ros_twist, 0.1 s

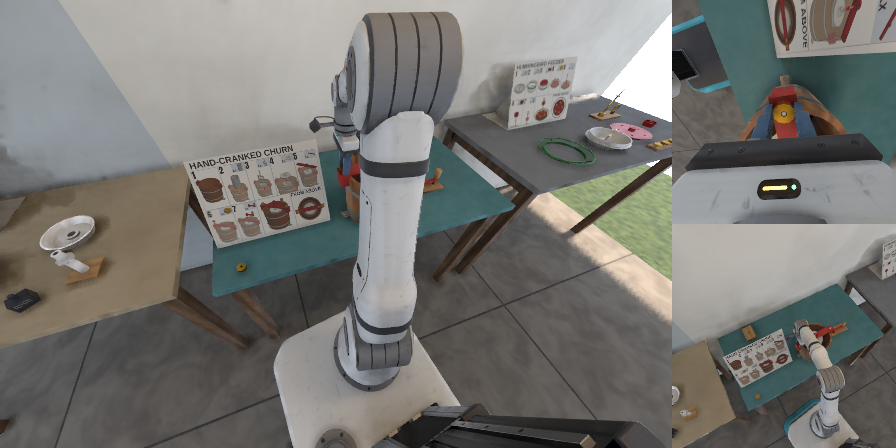R 523 -166 972, 0 0 -100, 98 -19 0, 29. Base. Camera -7 117 1414, 57 -27 -77, -43 -90 0

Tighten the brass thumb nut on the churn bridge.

twist: {linear: {x: 0.000, y: 0.000, z: 0.000}, angular: {x: -0.03, y: -0.03, z: -1.29}}
gripper: {position: 0.000}
cmd_vel: {linear: {x: 0.000, y: 0.000}, angular: {z: 0.00}}
